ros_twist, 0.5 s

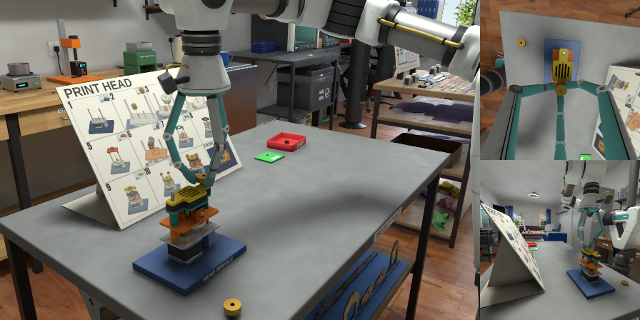R 447 194 143, 0 0 -100, 95 -32 0, 19, tips 0 -14 198, 15 8 198, -13 9 199. Base. Camera -46 624 415, 65 -68 -34, -72 -69 0

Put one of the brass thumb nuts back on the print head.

twist: {linear: {x: 0.001, y: 0.002, z: 0.000}, angular: {x: 0.01, y: 0.01, z: -2.12}}
gripper: {position: 0.004}
thumb: {thumb_x: 0.000, thumb_y: 0.000, thumb_z: 0.000}
index: {index_x: 0.000, index_y: 0.000, index_z: 0.000}
middle: {middle_x: 0.000, middle_y: 0.000, middle_z: 0.000}
cmd_vel: {linear: {x: 0.000, y: 0.000}, angular: {z: 0.000}}
